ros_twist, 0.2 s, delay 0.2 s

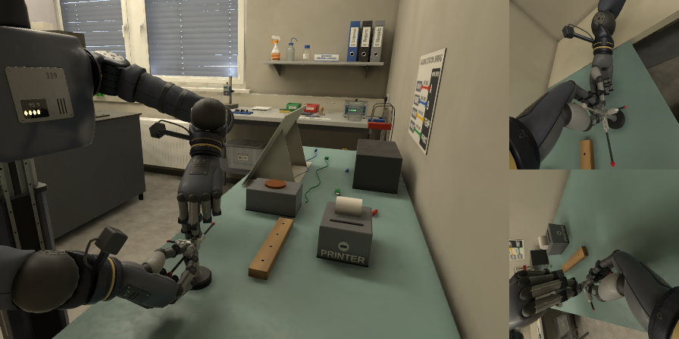R 531 -44 929, -15 99 0, 70 11 -71, 4, tips 14 36 124, 24 54 125, 7 56 124, -10 43 56, -22 42 51. L 526 -9 963, 0 3 -100, -38 92 2, 3, tips 14 -37 124, 24 -56 126, 6 -54 125, -9 -40 60, -20 -39 55. Camera 853 -439 1244, -41 86 -29, 90 44 2

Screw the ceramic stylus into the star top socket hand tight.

right_twist: {linear: {x: 0.000, y: 0.000, z: 0.000}, angular: {x: 0.00, y: 0.00, z: 0.00}}
right_gripper: {position: 0.000}
right_thumb: {thumb_x: 0.000, thumb_y: 0.000, thumb_z: 0.000}
right_index: {index_x: 0.000, index_y: 0.000, index_z: 0.000}
right_middle: {middle_x: 0.000, middle_y: 0.000, middle_z: 0.000}
right_ring: {ring_x: 0.000, ring_y: 0.000, ring_z: 0.000}
right_little: {little_x: 0.000, little_y: 0.000, little_z: 0.000}
left_twist: {linear: {x: 0.004, y: 0.003, z: 0.000}, angular: {x: 0.01, y: 0.01, z: -1.35}}
left_gripper: {position: 0.000}
left_thumb: {thumb_x: 0.000, thumb_y: 0.008, thumb_z: 0.005}
left_index: {index_x: 0.000, index_y: 0.000, index_z: 0.000}
left_middle: {middle_x: 0.000, middle_y: 0.000, middle_z: 0.000}
left_ring: {ring_x: 0.001, ring_y: -0.004, ring_z: -0.007}
left_little: {little_x: 0.000, little_y: 0.000, little_z: 0.000}
